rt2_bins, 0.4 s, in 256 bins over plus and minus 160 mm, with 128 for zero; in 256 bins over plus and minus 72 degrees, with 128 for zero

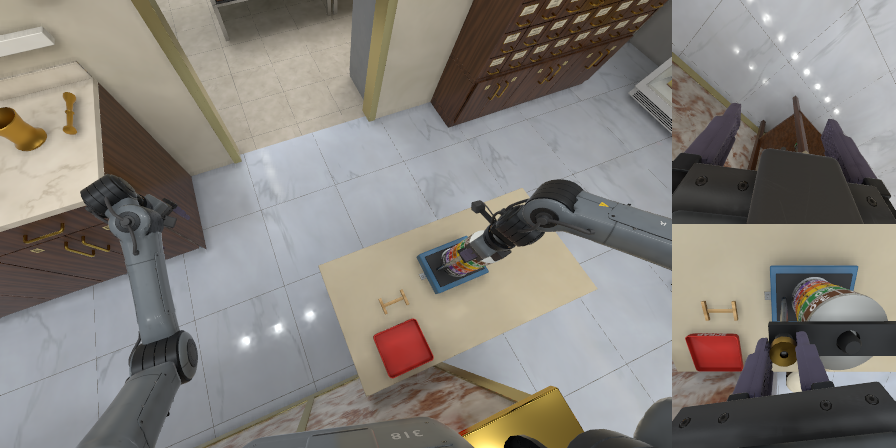R 361 -408 305, 0 0 -100, 43 -90 0, 29. L 508 431 332, 0 0 -100, 81 -58 0, 94. Base. Camera 216 -6 1009, 36 -4 -93, -11 -99 0

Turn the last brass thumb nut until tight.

0 127 129 128 128 128 42 255 128 128 128 128 128 128 0 128 128 128
